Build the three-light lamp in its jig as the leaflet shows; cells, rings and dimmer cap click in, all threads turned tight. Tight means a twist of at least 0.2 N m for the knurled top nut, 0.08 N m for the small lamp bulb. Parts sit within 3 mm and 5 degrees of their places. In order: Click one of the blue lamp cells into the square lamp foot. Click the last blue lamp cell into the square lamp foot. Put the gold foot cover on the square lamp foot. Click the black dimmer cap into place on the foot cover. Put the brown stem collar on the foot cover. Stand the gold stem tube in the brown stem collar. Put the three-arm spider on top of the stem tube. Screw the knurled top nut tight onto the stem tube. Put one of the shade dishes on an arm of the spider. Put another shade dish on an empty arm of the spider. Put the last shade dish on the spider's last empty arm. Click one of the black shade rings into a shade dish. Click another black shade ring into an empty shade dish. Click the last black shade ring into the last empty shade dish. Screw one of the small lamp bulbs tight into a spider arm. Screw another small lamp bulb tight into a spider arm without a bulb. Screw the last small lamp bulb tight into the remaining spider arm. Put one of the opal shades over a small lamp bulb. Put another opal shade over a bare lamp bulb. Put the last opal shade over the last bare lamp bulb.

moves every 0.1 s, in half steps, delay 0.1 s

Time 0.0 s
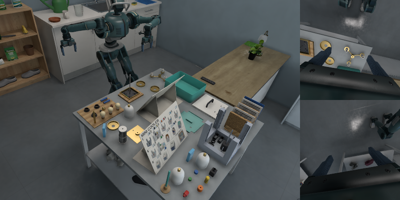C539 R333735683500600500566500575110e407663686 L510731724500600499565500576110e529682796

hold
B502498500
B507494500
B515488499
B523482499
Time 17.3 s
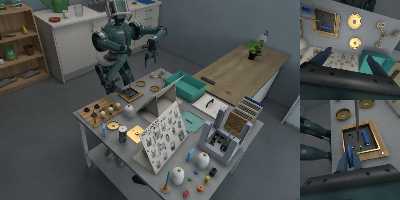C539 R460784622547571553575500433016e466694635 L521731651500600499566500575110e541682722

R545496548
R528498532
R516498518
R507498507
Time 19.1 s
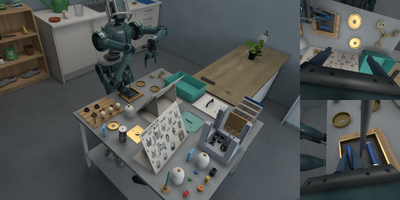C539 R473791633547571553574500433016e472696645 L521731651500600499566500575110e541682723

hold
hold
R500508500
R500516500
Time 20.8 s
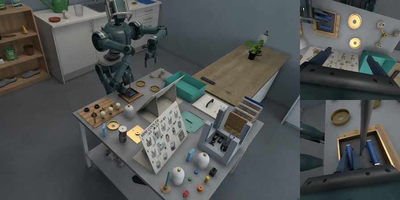C539 R473795633547571553574500433016e472698645 L521731651500600499566500575110e541681723

L515500526
R496498498 L524500539
R493494493 L527500547
R488482486 L523500543
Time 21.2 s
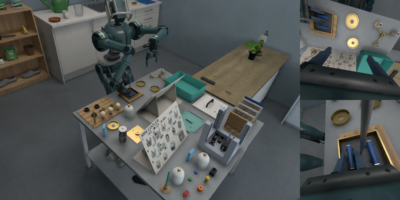C539 R472794632547571553574500433026e472698645 L524731656500600499566500575110e545682728

R483466478 L518500532
R479444475 L512500522
R481420476 L507500513
R490408483e495434511
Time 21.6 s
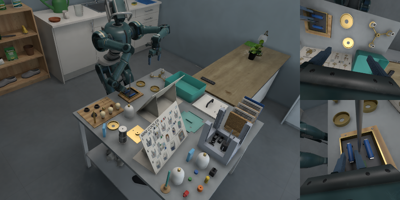C539 R469786628547571552574500433026e471693643 L528731663500600499566500575110e549682735

R499406492e495430522 L500500502
R503404494 L500500500
R502404496e487426525
R502404496e477420521
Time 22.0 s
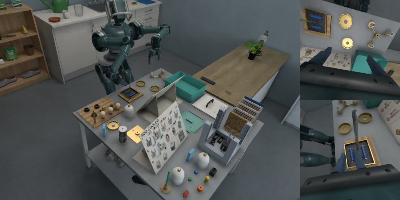C539 R468765626547571552574500433026e470679648 L529731664500600499566500575110e549682736

R503406494e469418521
R500426496e468432514
R500444498e476454513
R502464498e489476511
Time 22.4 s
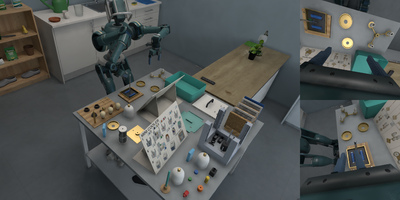C539 R468745625547571552574500433026e464662652 L529731664500600499566500575110e549682736

R502478498
R500490498
R500496500
hold
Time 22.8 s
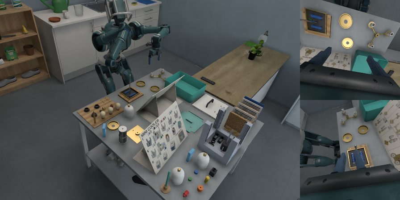C539 R468740625547571552574500433026e462658654 L529731664500600499566500575110e549682736

R500500500
hold
hold
B499497500
B499495500
